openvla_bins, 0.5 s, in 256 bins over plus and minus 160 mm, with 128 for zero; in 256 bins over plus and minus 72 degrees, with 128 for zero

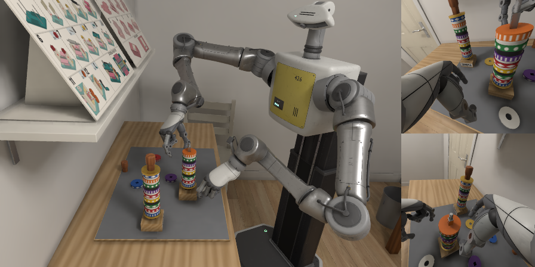R -83 67 1026, 23 95 23, -68 32 -66, 42, tips 12 11 130, 16 89 129, 7 48 70, -11 46 62. L 30 212 994, -23 71 67, 77 -28 57, 39, tips 13 -13 128, 16 -89 129, 7 -47 80, -11 -43 71. Base. Camera 1569, 5 -90 -44

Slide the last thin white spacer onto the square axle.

59 164 164 126 158 142 100 129 131 127 128 127 128 128 127 134 128 127 132 127 121 201 130 101 115 97 128 128 128 128 128 128 128 128 128 128 128 128 128 128 128
